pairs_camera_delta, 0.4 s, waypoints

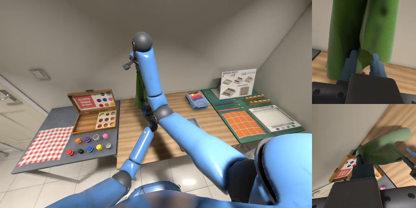R -104 -217 625, -23 10 97, 79 60 12, 2. L -77 -9 814, -23 -67 71, 97 -17 15, 28. Base. Camera 845, 0 -68 -74

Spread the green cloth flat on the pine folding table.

R: position x=+0 y=+0 z=-1 rotation rx=+0.0 ry=+0.0 rz=+0.1 grip=-2 | L: position x=+0 y=-2 z=+2 grip=-3 | base forward=+0 left=+0 turn_left=+0.0
